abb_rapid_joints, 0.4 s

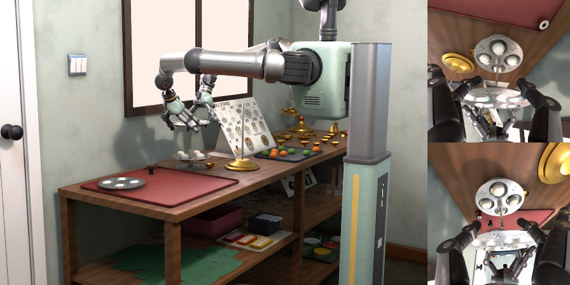R joints 105 13 -135 52 -35 57 -32, 707 -95 193, -6 47 -88, -100 -9 3, 65, tips 0 -42 145, 23 101 131, 0 41 147, -23 101 131. L joints 94 19 -99 56 -66 29 -42, 690 62 192, 2 -48 -88, 100 8 -2, 64, tips 0 43 145, 23 -99 132, 0 -39 146, -23 -97 134. Torso joints 732. Base. Camera -713 1893 532, 55 -82 -17, -83 -56 0
T_ROB_R: MoveAbsJ [105.2,13.0,-135.1,52.0,-35.4,57.0,-31.7], vmax, fine, tool0;
T_ROB_R: g_MoveTo 65.4;
T_ROB_R: Set_thumb [0.0,-41.7,145.1];
T_ROB_R: Set_index [23.0,100.8,130.9];
T_ROB_R: Set_middle [0.0,41.4,146.6];
T_ROB_R: Set_ring [-23.0,100.8,130.9];
T_ROB_L: MoveAbsJ [94.2,19.4,-98.8,55.9,-65.8,28.7,-42.4], vmax, fine, tool0;
T_ROB_L: g_MoveTo 63.9;
T_ROB_L: Set_thumb [0.0,42.7,145.3];
T_ROB_L: Set_index [23.0,-98.9,132.5];
T_ROB_L: Set_middle [0.0,-39.0,146.4];
T_ROB_L: Set_ring [-23.0,-97.2,133.9];
Set_torso [731.9];
Set_base [0.0,0.0,0.0];

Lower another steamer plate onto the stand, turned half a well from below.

T_ROB_R: MoveAbsJ [103.9,16.5,-130.8,57.7,-37.1,48.5,-29.9], vmax, fine, tool0;
T_ROB_R: g_MoveTo 62.8;
T_ROB_R: Set_thumb [0.0,-41.5,145.1];
T_ROB_R: Set_index [23.0,100.9,130.4];
T_ROB_R: Set_middle [0.0,39.6,146.7];
T_ROB_R: Set_ring [-23.0,100.9,130.4];
T_ROB_L: MoveAbsJ [93.0,16.7,-101.9,51.0,-64.2,32.0,-48.1], vmax, fine, tool0;
T_ROB_L: g_MoveTo 62.1;
T_ROB_L: Set_thumb [0.0,41.8,145.2];
T_ROB_L: Set_index [23.0,-101.7,129.9];
T_ROB_L: Set_middle [0.0,-38.5,146.4];
T_ROB_L: Set_ring [-23.0,-100.7,130.8];
Set_base [0.0,-0.2,0.0];
